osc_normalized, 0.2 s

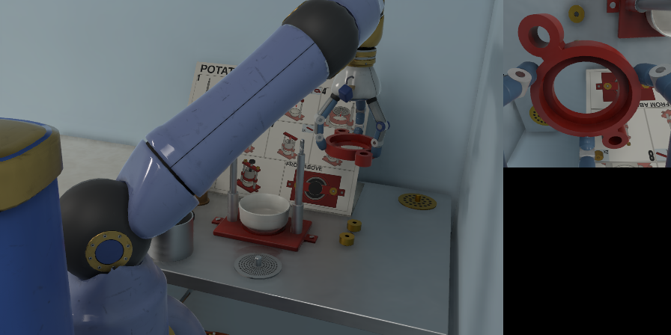R 554 -288 181, 1 -2 -100, 69 72 -1, 94, tips 0 -57 146, 47 28 147, -45 26 146. Base. Camera -443 -235 510, 92 13 -37, 15 -99 3

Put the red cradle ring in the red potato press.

[-0.028, 0.257, 0.185, 0.013, 0.008, 0.526, -0.11, 0.000, 0.000, 0.000, 0.000, 0.000, 0.000, 0.000, 0.000, 0.000, 0.000, 0.000, 0.000]
